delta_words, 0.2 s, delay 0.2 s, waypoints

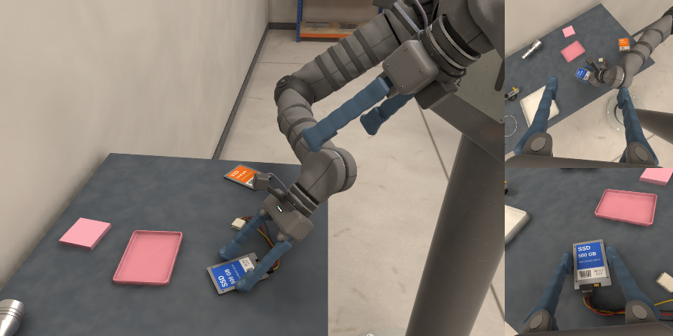R -42 606 578, -69 65 -31, -41 0 91, 71. L 123 295 537, -54 78 32, 71 21 67, 124. Camera 627, -1 55 83, 100 2 0

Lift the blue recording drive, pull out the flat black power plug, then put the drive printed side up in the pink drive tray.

R right 0 tipaway 0 close 43 L right 0
